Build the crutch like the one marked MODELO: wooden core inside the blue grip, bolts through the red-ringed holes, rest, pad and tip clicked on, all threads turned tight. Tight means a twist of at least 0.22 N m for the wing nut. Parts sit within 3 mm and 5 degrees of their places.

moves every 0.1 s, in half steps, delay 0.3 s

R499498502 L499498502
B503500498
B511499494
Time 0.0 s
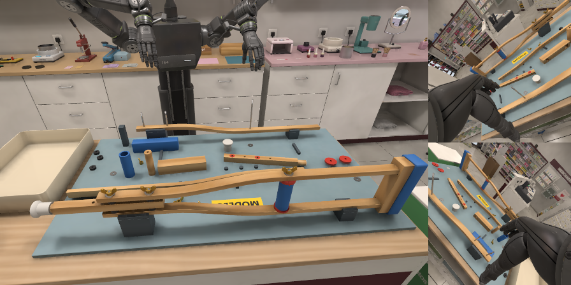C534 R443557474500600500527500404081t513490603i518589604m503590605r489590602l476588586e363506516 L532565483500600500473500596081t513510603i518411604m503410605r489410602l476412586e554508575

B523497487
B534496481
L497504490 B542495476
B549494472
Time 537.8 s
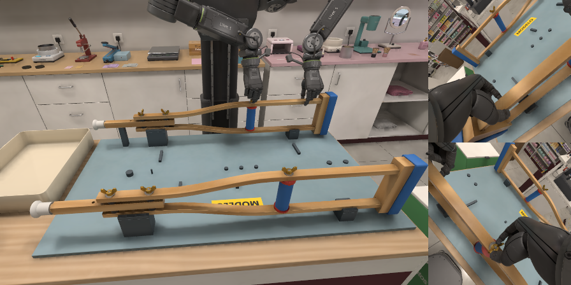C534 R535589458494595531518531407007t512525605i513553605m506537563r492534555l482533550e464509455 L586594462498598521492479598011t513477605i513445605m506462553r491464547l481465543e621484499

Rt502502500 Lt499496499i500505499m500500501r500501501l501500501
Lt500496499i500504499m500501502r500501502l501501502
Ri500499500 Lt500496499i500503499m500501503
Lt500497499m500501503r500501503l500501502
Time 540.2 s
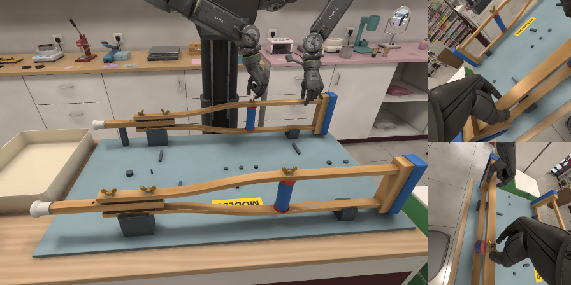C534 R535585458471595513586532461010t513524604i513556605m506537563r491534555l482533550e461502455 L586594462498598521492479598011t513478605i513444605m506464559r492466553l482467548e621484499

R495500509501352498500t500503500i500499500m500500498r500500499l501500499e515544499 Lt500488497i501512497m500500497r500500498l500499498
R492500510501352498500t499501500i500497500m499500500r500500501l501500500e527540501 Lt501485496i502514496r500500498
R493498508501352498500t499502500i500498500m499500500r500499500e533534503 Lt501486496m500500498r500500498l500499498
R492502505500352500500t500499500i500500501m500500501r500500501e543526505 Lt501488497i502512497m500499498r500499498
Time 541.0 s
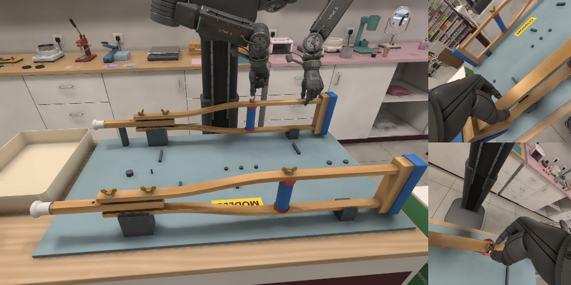C534 R535584459492595470526531591007t513526604i513554606m505537562r492534556l482533550e464513455 L586594462498598521492479598011t513477605i513445605m506463553r492465548l482465543e621484499

R497520501500500500500 Lt500495499i501505499m500501503r500500502l501501502
R499514502498528499500e500502500 Lm500501503r500501503l500501503
R501506503498558499500e488496498 Lt500496499i500504499m500500503r500501503l500501503
R501500503498582499500 Lm500500503
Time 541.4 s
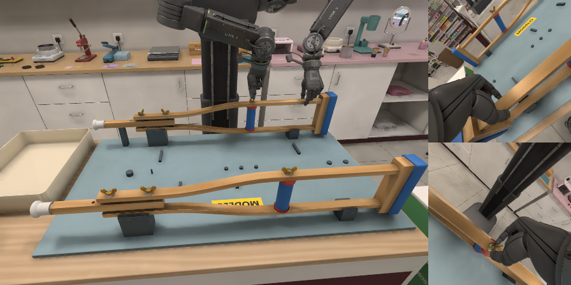C534 R535587459503595470492531595007t512526604i513553605m505537562r492534556l483533550e469515456 L586594462498598521492479598012t512478605i513445606m506463554r492465548l482465544e621484499

R502498501500592500500 Lr500500502l500501502
R502498501500596500500e472488496 Lm500500502
R503498499500596500500 Lt500494499i501506499
R503498499501596498500t502501500e480474497 Lt500493498i501507498m499500500l501500499
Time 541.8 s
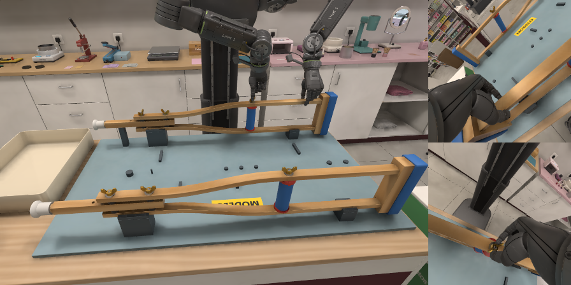C534 R535589459492595469524532592007t512525604i513553605m505537562r492534556l483533550e467515456 L586594462498598521492479598012t512478605i512444606m506463558r492466552l482467547e621484499

R501498498501594498500 Lm500500499r500500499l501499499
R501498498501594498500t503501500i499499500 Lt500494499m500500498r500500498
R501500498500594500500t502501500 Lt501492498i501508498l500499499
R499500497500596500500 Lt502488497i502512497m500500498r500500498l500500498
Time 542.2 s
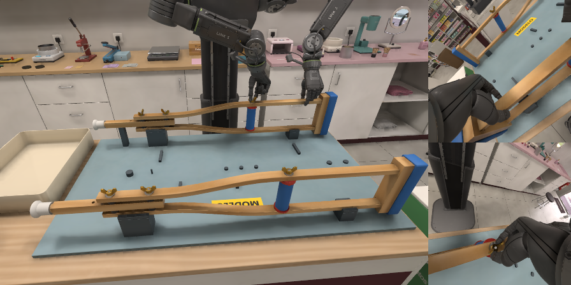C534 R535589459477595478569531565008t511525604i513553605m505537562r492534556l483533550e463512455 L586594462498598521492479598009t512477604i513445605m505464559r492465553l482467547e621484499

R499498497500592500500e485496499 Lt501486496i502513496m500500497r500500498l500500498
R498498499501568498500 Lt501489497i502511497r500500498
Rt503501500 Lt501492498i501508498m500500498r500499498l500500498
R498498499498514499500t504502500 Lt501494498i501506498m500499499l500499499
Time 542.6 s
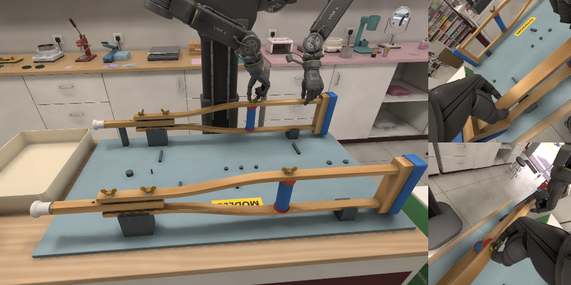C534 R536589458469595494593532519007t511525604i513553605m505537562r492534556l483533550e461507455 L586594462498598521492479597007t513475604i513447605m506463557r492465550l482466546e621484499

Rt505502500 Lt501495499i501505499
Rt506502500 Lt501496499i501504499m500500501r499500501l500500501
Lt500496499m500500503r499500502l500501502
Rt507503500 Lt500496499i500504499r500501503l500501502
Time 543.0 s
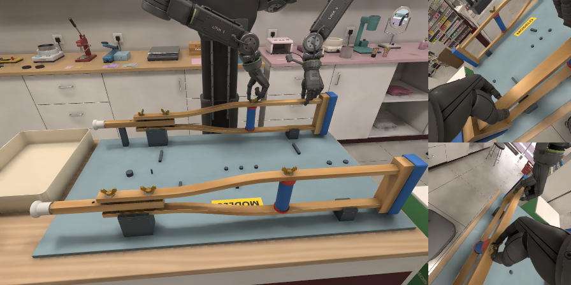C534 R536589458469595501595531498008t510524605i513553606m505537562r492534556l483533550e459508455 L586594462498598521492479598010t512476604i513445605m506463554r492465548l482466544e621484499

Lt500496499i500504499m500500503r500501503l500501502
R497500501500514500500t507504499 Lt501493498i501508498
R496500499500542500500t507504499 Lt501490498i502511498m499500500r500500499l501500500
R496500499500568500500t507504499 Lt501486496i502514496m500500498l501499498
